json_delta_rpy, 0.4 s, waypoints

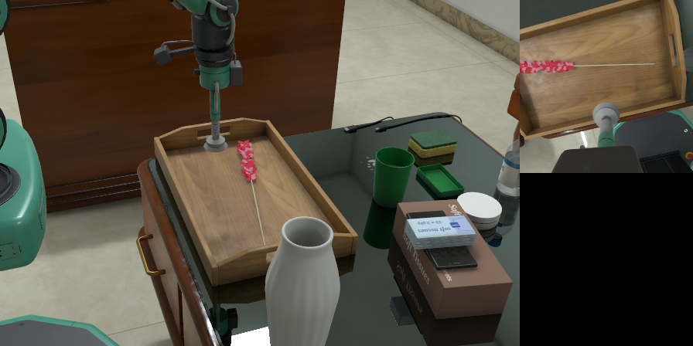R 467 166 159, 1 0 -100, -17 -99 0, 40. Camera 172 -807 775, 31 77 -55, 94 -35 3

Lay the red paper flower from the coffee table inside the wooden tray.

{"done": true}
